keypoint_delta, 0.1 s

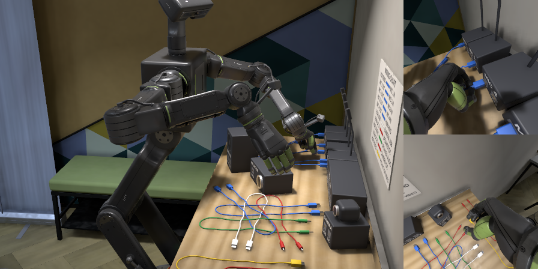R 219 505 1149, 38 84 39, 42 22 -88, 19, tips 15 30 125, 21 64 125, 4 64 125, -12 65 122, -27 67 109. L 480 766 1825, 41 91 -9, -24 2 -97, 0, tips 18 -37 106, 19 -53 108, 6 -43 73, -10 -40 65, -21 -39 59. Base. Camera 794, 0 35 94, 100 0 0

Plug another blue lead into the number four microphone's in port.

R500500500498499504502501496t500500500i500500500m500500500r500501500l500500500 L500500500499500495502500504t503476484i505522482m500500496r500500497l501500497 B500500500
